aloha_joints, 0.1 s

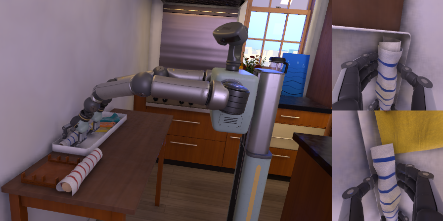R joints 94 1 -120 43 -51 1 -40, 816 -78 39, 50 -2 -86, -86 1 -50, 42, tips 0 -30 145, 23 30 147, 0 30 146, -23 29 147. L joints 96 5 -124 49 -47 3 -39, 817 96 38, 51 -2 -86, 86 -2 51, 42, tips 0 30 145, 23 -30 147, 0 -29 147, -23 -30 147. Torso joints 691. Base. Camera 236 1160 545, 9 -96 -27, -99 -12 8
[1.684, 0.083, -2.164, 0.850, -0.813, 0.059, -0.673, 0.33, 0.000, 0.030, 0.145, 0.023, -0.030, 0.147, 0.000, -0.029, 0.147, -0.023, -0.030, 0.147, 1.648, 0.016, -2.096, 0.752, -0.898, 0.022, -0.690, 0.34, 0.000, -0.030, 0.145, 0.023, 0.030, 0.147, 0.000, 0.030, 0.146, -0.023, 0.029, 0.147, 0.691, 0.000, 0.000, 0.000]

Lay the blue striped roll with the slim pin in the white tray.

[1.695, 0.112, -2.157, 0.915, -0.797, 0.007, -0.653, 0.38, 0.000, 0.034, 0.145, 0.023, -0.032, 0.147, 0.000, -0.031, 0.147, -0.023, -0.031, 0.147, 1.657, 0.054, -2.083, 0.832, -0.881, -0.033, -0.663, 0.38, 0.000, -0.034, 0.145, 0.023, 0.032, 0.147, 0.000, 0.031, 0.146, -0.023, 0.031, 0.147, 0.691, 0.000, 0.000, 0.000]
